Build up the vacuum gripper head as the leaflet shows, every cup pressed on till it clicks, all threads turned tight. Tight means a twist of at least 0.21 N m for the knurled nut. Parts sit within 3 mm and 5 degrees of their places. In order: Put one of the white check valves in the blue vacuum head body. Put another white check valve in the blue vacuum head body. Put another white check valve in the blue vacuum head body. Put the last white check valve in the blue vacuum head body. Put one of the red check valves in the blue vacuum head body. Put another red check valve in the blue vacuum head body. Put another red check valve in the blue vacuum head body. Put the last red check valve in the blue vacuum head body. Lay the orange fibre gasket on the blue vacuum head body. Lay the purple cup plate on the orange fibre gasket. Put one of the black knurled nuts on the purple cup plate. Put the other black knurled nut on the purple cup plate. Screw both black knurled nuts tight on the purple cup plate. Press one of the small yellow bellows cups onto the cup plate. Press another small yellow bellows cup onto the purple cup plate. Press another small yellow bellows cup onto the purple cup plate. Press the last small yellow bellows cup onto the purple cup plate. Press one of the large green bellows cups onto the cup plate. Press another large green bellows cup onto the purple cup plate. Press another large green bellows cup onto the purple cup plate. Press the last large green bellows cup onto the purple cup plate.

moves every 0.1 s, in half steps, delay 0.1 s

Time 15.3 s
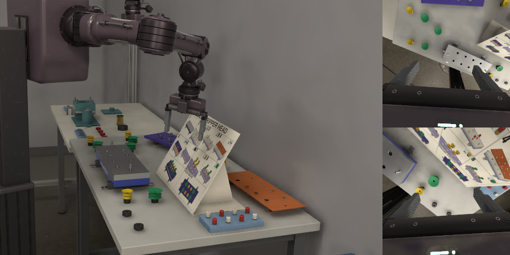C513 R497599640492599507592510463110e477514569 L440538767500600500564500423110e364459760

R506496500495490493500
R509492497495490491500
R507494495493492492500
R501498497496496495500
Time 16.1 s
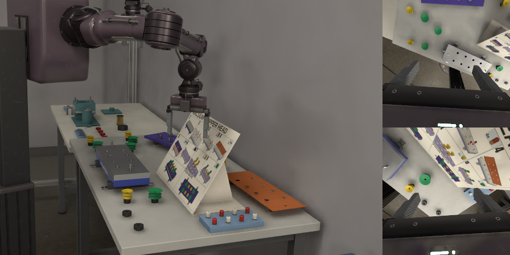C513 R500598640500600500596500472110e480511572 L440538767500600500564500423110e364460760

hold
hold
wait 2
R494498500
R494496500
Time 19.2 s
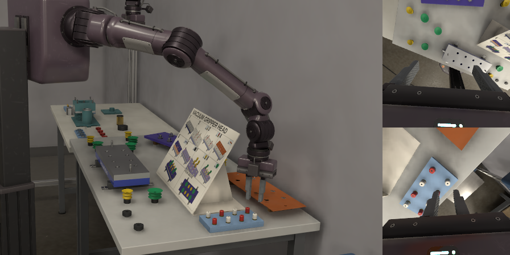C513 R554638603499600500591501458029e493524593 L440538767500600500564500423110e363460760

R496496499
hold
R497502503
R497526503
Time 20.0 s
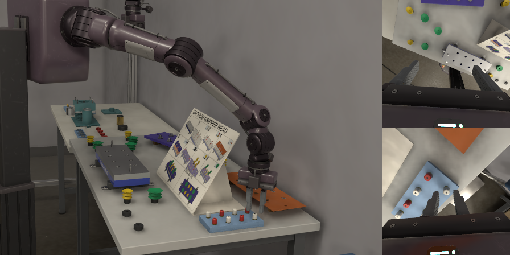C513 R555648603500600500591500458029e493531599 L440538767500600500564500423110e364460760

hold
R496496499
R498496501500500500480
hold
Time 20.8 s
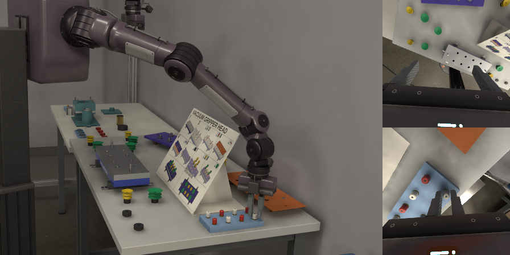C513 R555651603500600500591500458014e493534601 L440538767500600500564500423110e364460760

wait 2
R496496501500500500490
hold
R496490499
R496476499
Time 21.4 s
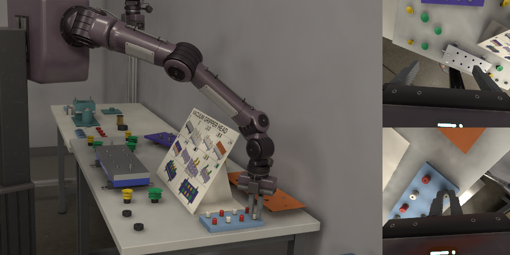C513 R555651604500600500591500458013e493534601 L440538767500600500564500423110e363460760

R496462499
R496454501
R486444497
R464434494500496500500
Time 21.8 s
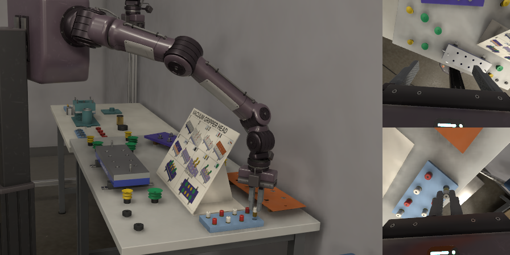C513 R554644603500600500591500458013e493529597 L440538767500600500564500423110e363460760

R438430488500492500500
R417436483500488500500
R406446491501488502500
R402456510501488502500
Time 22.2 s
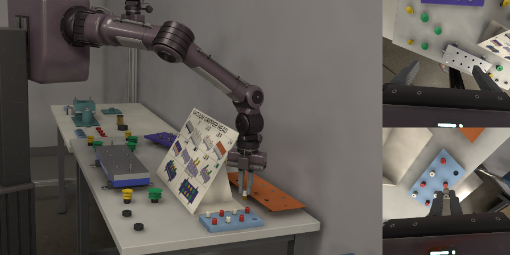C513 R543630601501600500593499464013e484518577 L440538767500600500564500423110e363460760

R403468532500490500500
R409478554500492500500
R414486569501492502500
R416492575501494502500
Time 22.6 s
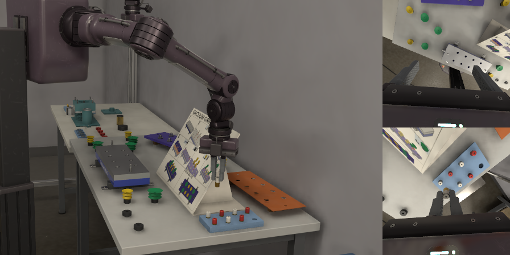C513 R522623607501600500596499471013e473516565 L439538767500600500564500423110e364460760

R422494579501496502500
R423494581500496500500
R425498582500496500500
R428500585e547500547 Le506500498
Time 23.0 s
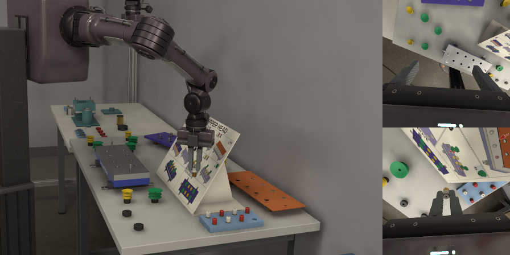C513 R504622624500600500597500475013e474516567 L440538767500600500564500423110e364460760

R430500589501496502500e558496560
R434498589500496500500
R432502588
R432502588500498500500
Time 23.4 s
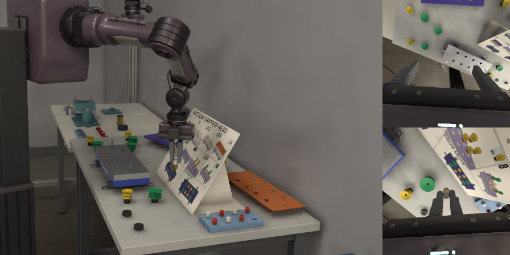C513 R489622644500600500597500477013e486516579 L440538767500600500564500423110e364460759

R432502588502496499500
R434504587e540510613
R434506587501498502500e531512623
R434508589e519520625
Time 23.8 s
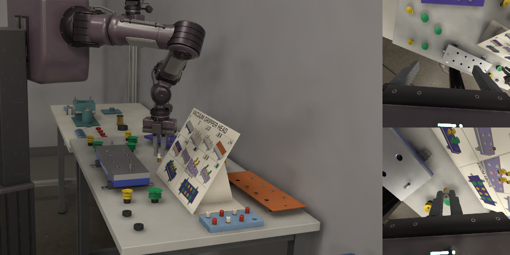C513 R475623663501600500598499479013e496518602 L440538767500600500564500423110e364459759

R432510590500496500500e508524624
R434510589e497522622
R435514587e484528616
R435520587502498499500e475530609
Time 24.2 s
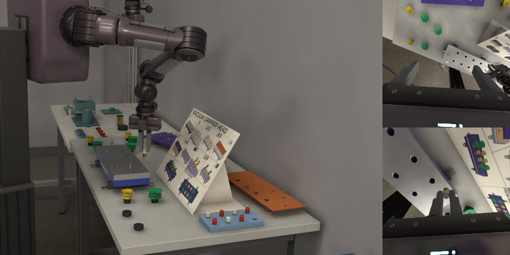C513 R460625683500600500598500481013e498523630 L440538767500600500564500423110e364459759

R443526573e469530592
R459534553500498500500
R477530531
R491514510
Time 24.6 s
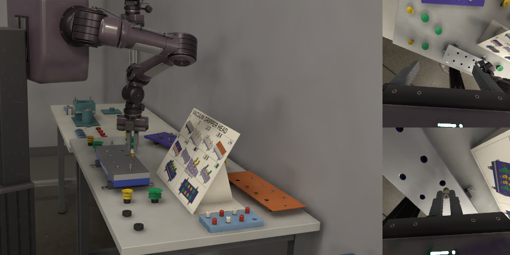C513 R448632700501600499598499482013e492530650 L439538767500600500564500423110e364459759

hold
hold
hold
hold
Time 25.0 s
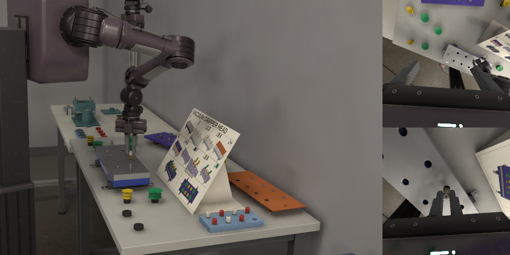C513 R447634701500600500598500482013e491531652 L439538767500600500564500423110e363459759

hold
R501500497
hold
hold
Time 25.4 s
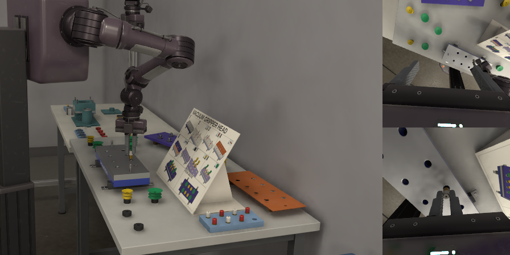C513 R447634701500600500598500483013e491531652 L439538767500600500564500423110e364459759

hold
hold
R499500498
R499504498503498501500
R499508498
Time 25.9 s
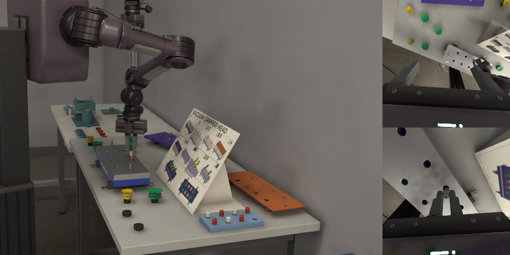C513 R447634701500600500598500483013e491531652 L439538767500600500564500423110e364459759

R499510498500500500500
R499510498
R499508498
R499510498
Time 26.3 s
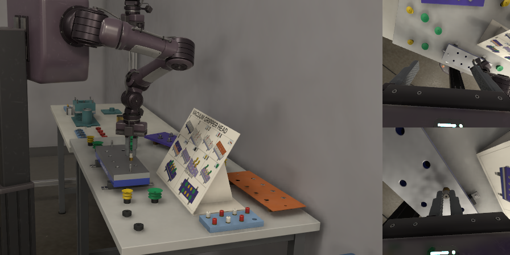C513 R447636701500600501599500483013e491533652 L439538767500600500564500423110e364459759

R499510498
R499510498
R499510498
R499510496
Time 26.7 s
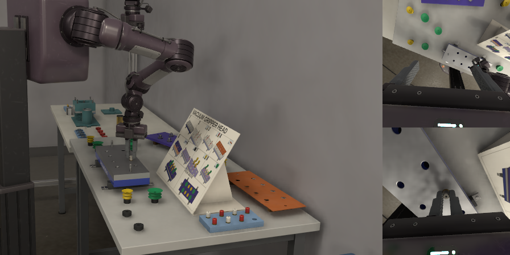C513 R448639702500600500599500483013e490534652 L439538767500600500564500423110e364459759

R499508496
R499504498
hold
hold
R499498498
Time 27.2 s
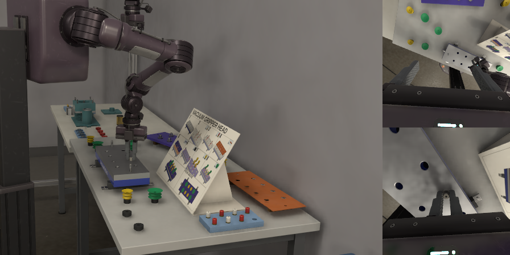C513 R447640701500600500599500483013e490535652 L439538767500600500564500423110e364459759

hold
hold
hold
R499500498500500500511
hold
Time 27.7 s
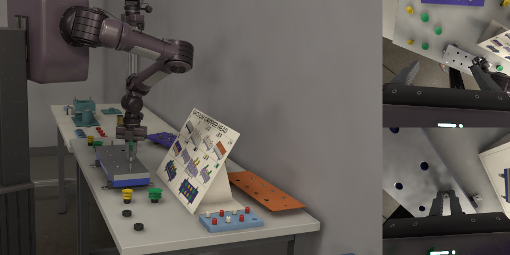C513 R448640702500600500599500483013e490535652 L439538767500600500564500423110e364459759

hold
hold
R499492498
R499474496
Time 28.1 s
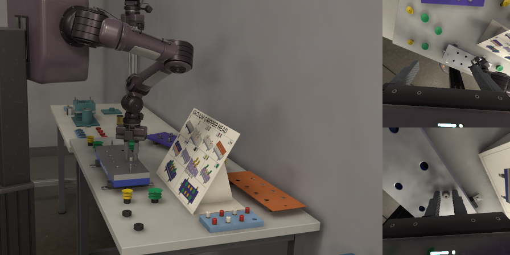C513 R448640701500600500599500483024e490535652 L439538767500600500564500423110e364459759

R503460490
R515456471
R530460447500500500504
R545468424e532466416
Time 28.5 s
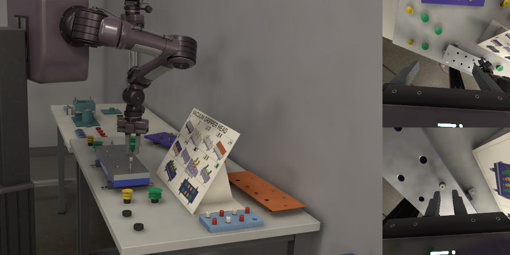C513 R450632698500600500599500483024e492531648 L439538767500600500564500423110e364459759

R554478408e529464398
R555486404
R555490404
R556494406
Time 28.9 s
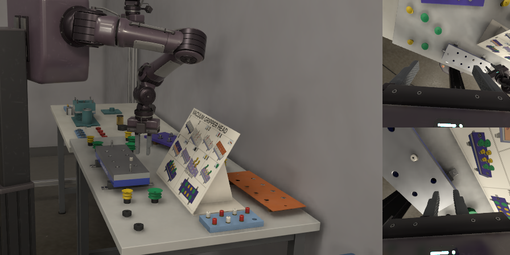C513 R462627678500600501599500483028e498524626 L440538767500600500564500423110e364460759

R556496406e486476384
R556498406e475476388
R556498406
R556500408
